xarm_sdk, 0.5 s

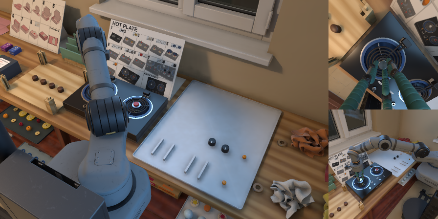R 539 453 107, -1 1 -100, 100 -1 -1, 29. Base. Camera -229 -335 982, 62 35 -70, 50 -87 1
arm.set_servo_cartesian([538.8, 452.6, 107.0, -179.5, -0.4, 89.2])
arm.set_gripper_position(195)
base.move(0.0, 0.0, 0.0)

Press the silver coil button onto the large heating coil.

arm.set_servo_cartesian([537.6, 450.9, 103.4, -179.5, -0.5, 89.2])
arm.set_gripper_position(138)
base.move(0.0, 0.1, 0.0)
